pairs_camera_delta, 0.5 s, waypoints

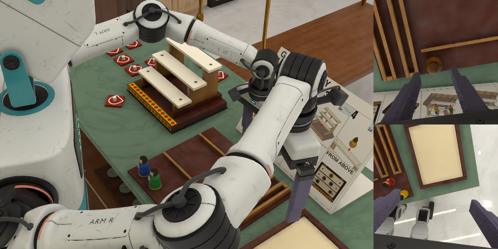R 175 119 856, 0 76 65, 23 64 -74, 128. L 191 47 1276, -1 76 65, -58 -53 61, 55. Base. Camera 981, 0 -76 -65

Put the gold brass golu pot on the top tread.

R: position x=+0 y=+0 z=+0 | L: position x=+2 y=+60 z=+47 rotation rx=+0.0 ry=-0.4 rz=-1.0
